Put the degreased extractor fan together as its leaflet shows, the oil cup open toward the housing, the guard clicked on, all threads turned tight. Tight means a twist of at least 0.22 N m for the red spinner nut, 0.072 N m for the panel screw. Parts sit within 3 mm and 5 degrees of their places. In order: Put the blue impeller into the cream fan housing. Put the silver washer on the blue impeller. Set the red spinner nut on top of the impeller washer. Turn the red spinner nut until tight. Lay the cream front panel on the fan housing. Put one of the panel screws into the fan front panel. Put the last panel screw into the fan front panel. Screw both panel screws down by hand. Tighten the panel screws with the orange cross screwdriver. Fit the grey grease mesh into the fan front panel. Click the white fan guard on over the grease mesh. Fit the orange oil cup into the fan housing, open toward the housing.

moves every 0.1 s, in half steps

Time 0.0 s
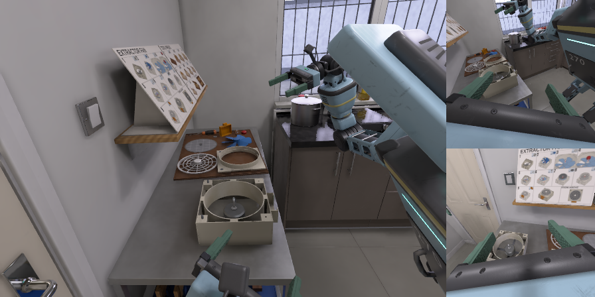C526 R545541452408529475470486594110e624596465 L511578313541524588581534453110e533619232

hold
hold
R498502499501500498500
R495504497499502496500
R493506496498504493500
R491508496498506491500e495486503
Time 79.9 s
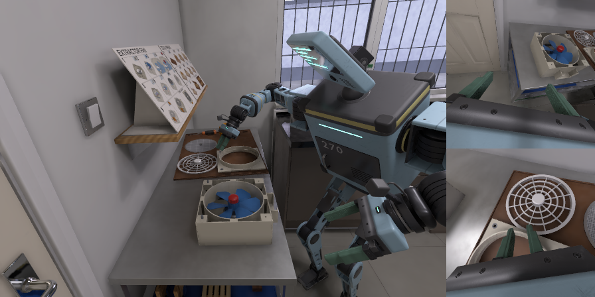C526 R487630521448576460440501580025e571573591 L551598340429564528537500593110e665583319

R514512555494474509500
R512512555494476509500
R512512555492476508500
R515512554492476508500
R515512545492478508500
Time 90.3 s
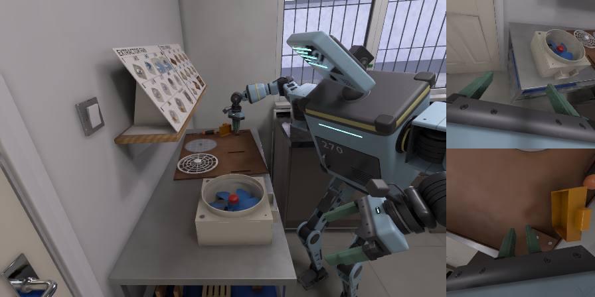C526 R513638608497600496433501574021e589565593 L550599340429564528537500593110e665583319

R518514596509502490500e477508500
R511508559e485506500
R503502519502500499500
hold
R499500498502500501500
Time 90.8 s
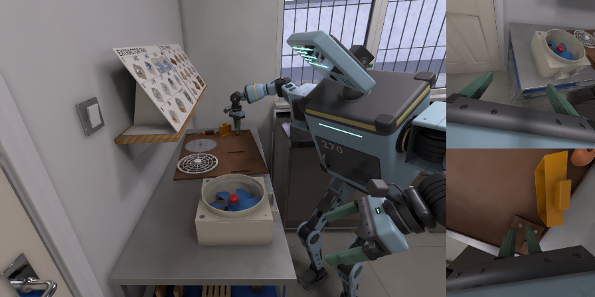C526 R515639618501600500434501575021e586567593 L550599340429564528537500593110e665582319

R500504500
R500520500
R499534498502500501500
R499530498
R500516500
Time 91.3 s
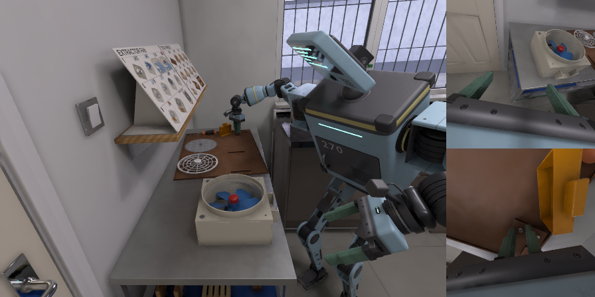C526 R515645618500600501434500575021e585568593 L550599340429564528537500593110e665582319

R500506500
R500502500
hold
R500500500500500500479
hold
hold
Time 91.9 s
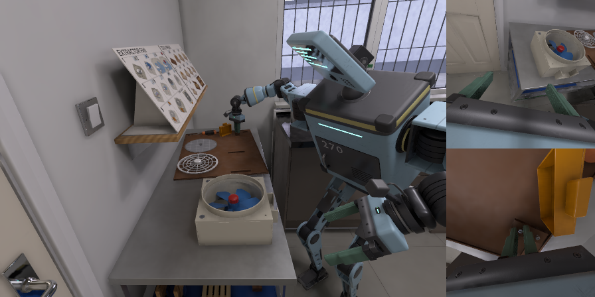C526 R515646618500600501434500575013e585568593 L550599340429564528537500593110e665582319

hold
hold
hold
R500470500
R500446494500498500500e513488499
R497452456500484500500e519488499
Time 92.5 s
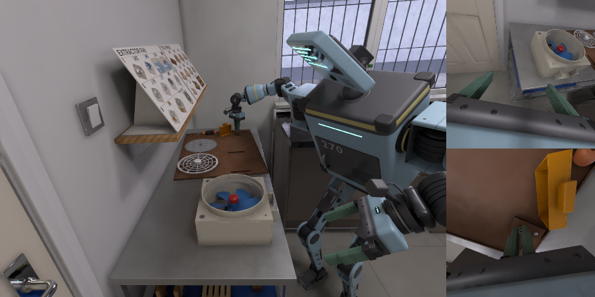C526 R515640618500600501433499574007e586566593 L550599340429564528537500593110e665583319

R489474415500470500500e517488498
R486482395500464500500e511488499
R487484391498462499500e502490499
R489484394498462499500e496492499
R489484394498462499500e490496499
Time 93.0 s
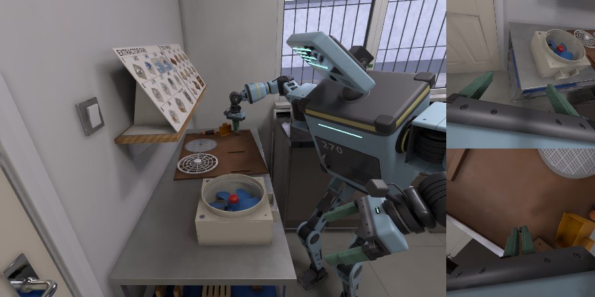C526 R512634591500600501413499549007e588563593 L550599340429564528537500593110e664583319

R489484394500462500500e482498499
R489484394500462500500e471502499
R490484394499462498500e465506499
R492484395498462499500e461510498
R493484393500462500500
